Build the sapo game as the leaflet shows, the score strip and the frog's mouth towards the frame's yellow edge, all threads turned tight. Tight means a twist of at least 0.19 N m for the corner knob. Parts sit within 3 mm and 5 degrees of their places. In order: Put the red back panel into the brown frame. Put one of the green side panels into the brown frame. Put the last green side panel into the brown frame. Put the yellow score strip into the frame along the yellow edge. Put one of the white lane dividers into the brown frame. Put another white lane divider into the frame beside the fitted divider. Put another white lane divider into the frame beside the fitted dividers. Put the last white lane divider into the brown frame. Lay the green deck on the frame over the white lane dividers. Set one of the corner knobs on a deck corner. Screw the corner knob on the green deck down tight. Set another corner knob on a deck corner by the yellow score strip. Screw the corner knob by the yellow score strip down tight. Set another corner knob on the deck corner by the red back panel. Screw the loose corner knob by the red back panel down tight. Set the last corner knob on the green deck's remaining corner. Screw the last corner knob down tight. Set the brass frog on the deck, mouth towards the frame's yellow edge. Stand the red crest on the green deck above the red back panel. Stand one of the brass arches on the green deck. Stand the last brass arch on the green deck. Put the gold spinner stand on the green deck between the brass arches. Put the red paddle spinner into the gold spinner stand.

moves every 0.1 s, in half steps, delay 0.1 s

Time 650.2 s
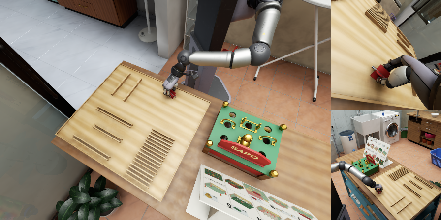C561 R501678375500600501424501435013t513524605i520551606m505549605r492534556e588619381

Rt501510497
Ri499494498m500494498r500500498
R501494503r500500498
R501476503r500500498
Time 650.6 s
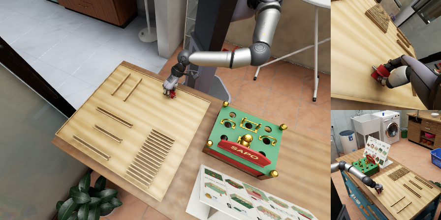C561 R501678375500600501424501434010t513527604i520550605m505549605r492534552e588619381

R504454500
R516426493497498501500m499496498r500500498e521480489
R533408483497496501500e536476484
R559408463497492501500e563468477
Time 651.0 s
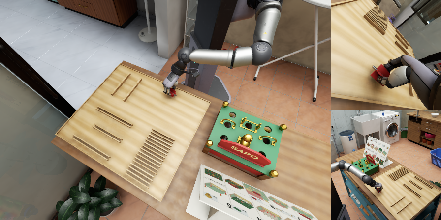C561 R501673375500600501424501434009t513527604i520549605m506548605r492534550e589617381

R584420449499490502500t501510497r500501498e585466475
R602430437499488504500
R610436431499488504500
R613440430496488505500
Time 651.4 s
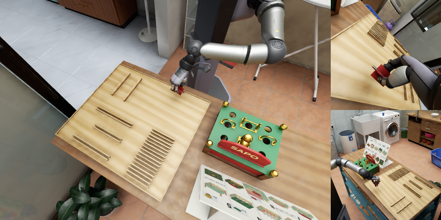C561 R512660368499600500428499431009t513527604i520549605m505548605r492534548e601613377

R613442430497486503500r500501499
R613442430497486503500
R614440428497486503500
R614444428497486503500
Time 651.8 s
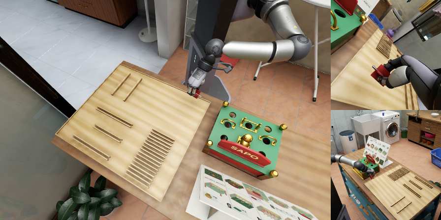C561 R529651357497600498433496426009t513527604i520549605m505548605r492535547e618607376

R616446427497486503500
R616456427497486503500
R620464424496486505500
R622474423496486505500
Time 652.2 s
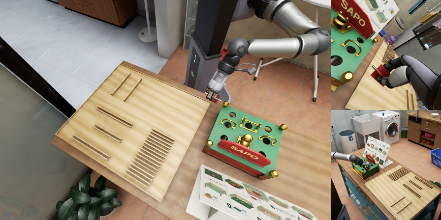C561 R547643345495600496438494422009t513527604i520549605m505548605r492536547e634603380

R622480423496486505500
R624484424497484503500e572484541
R621488425497484503500e564484540
R613504430495486502500t500509498r500501500
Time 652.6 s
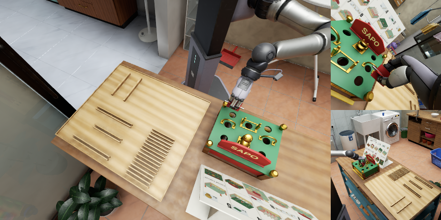C561 R566639333493600494445491417009t513527604i520549605m505548605r492536547e647601386

R599522438495488502500
R570540458
R539546477
R516536493
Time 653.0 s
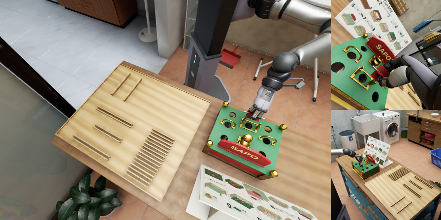C561 R582642323492599491451488414009t513527604i520549605m505548605r492536547e655599391

R504520500
hold
hold
hold
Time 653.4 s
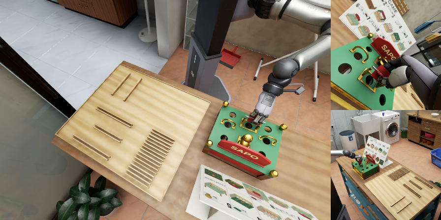C561 R583646321492599490451488414009t513527604i520549605m505548605r492537547e656599391

R500500500499502502500
R500502500501504503500
R501504498500508504500
R500506500500508504500
R500510500501506503500
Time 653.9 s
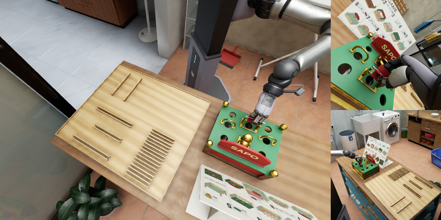C561 R583647321491599491450487414009t513527604i520549605m505548605r492537547e656600391

R500514500
R499518502
R501522503
R501522503
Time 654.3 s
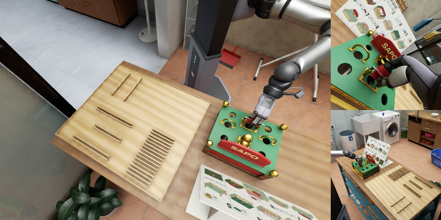C561 R583649321489599492448487416009t513527604i520549605m505548605r492537547e656600392

R501520503
R501514503
hold
hold
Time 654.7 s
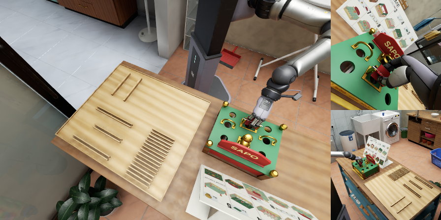C561 R583653321489599492448487416009t512527604i520549605m505548605r492537547e655600391

hold
Rt501507498i499496499
Rt500502500i500499500m500499500
Rt500499500i500501500m500501500
R499500502t500498500i500502500m500502500
Rt500497500i500503500m500504500
Rt500496500i500504500m500505500
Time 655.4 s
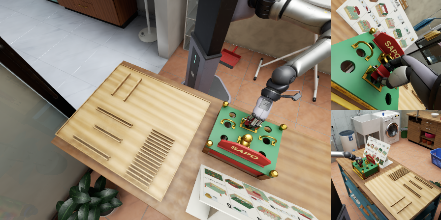C561 R583653321489599492448487416013t512525604i520551605m505549605r492537547e655600391

Rt500487500i500512500m500514500r500499504
Rt500487500i500514500m500515500r500497505
Rt500491500r500498506
Rr500499504
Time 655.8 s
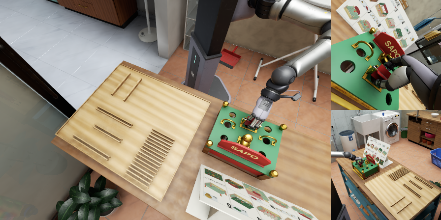C561 R583653321489599492448487416035t512515604i520562605m505562605r492535550e655600391

Ri500502500r500500503
Rr500500502
Rt501500500
Rr500500501
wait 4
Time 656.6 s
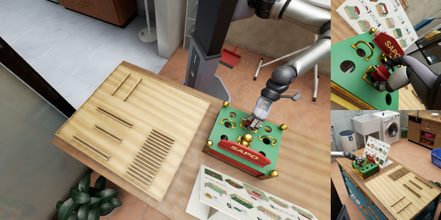C561 R583653321489599492448487416044t513511604i520567605m505567605r492534555e655600391

R501496503
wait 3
R501494503
R501480503
R501462503
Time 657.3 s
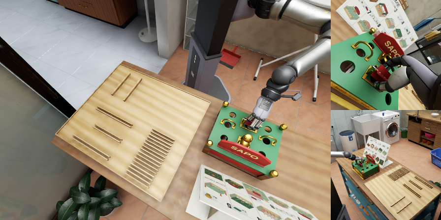C561 R583652321489599492448487416044t513511604i520567605m505567605r492534555e655600391

R502436507
R503418514
R508412540
R515416566
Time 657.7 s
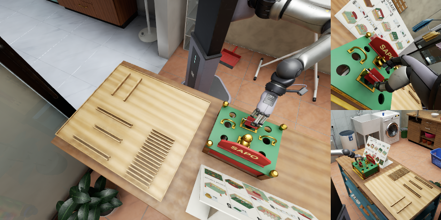C561 R584643322489599492448487416044t513511604i520567605m505567605r492534555e656599392

R522426592
R525436606
R527446612
R525452606
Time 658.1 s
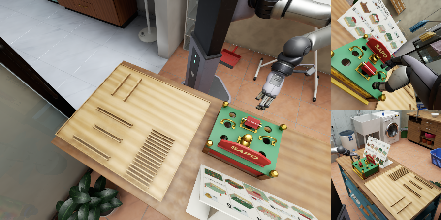C561 R587632335489599491448487416044t513511604i520567605m505567605r492534555e663598398

R521462590
R516470570
R509482544
hold
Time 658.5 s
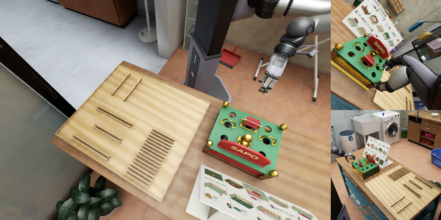C561 R589626347489599491448487416044t513511604i520567605m505567605r492534555e669597406

hold
R500498504
hold
hold
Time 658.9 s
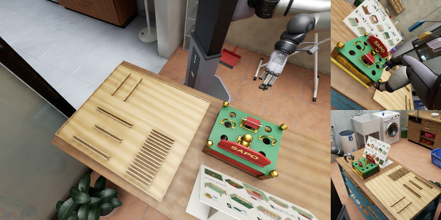C561 R590625350489599492448487416044t513511604i520567605m505567605r492534555e670596408

hold
hold
hold
hold
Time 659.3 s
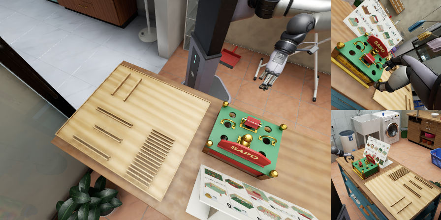C561 R590625350489599492448487416044t513511604i520567605m505567605r492534555e670596408

hold
hold
hold
hold
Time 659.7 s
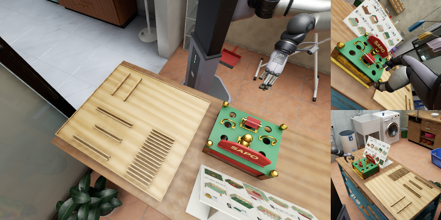C561 R590625350489599492448487416044t513511604i520567605m505567605r492534555e670596408

done
